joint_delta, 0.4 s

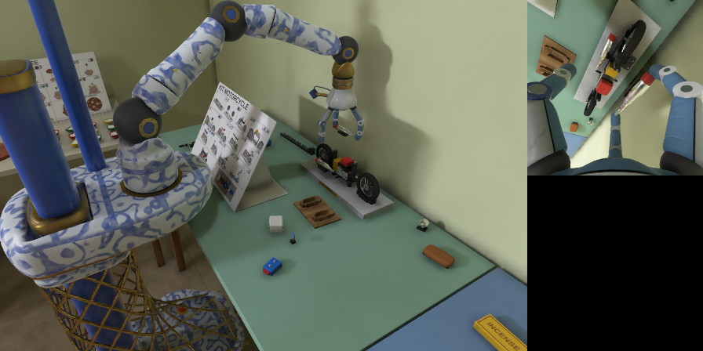R joints -14 51 -39 71 32 67 -25, 635 -67 181, 3 -1 -100, 100 1 3, 109, tips 0 -68 147, 55 29 148, -49 30 147. Torso joints 573. Base. Camera -48 -833 674, 40 74 -54, 87 -49 -3

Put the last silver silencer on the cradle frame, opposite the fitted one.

R498574518513550419493485t500500500i494499500m506499500 B500500500
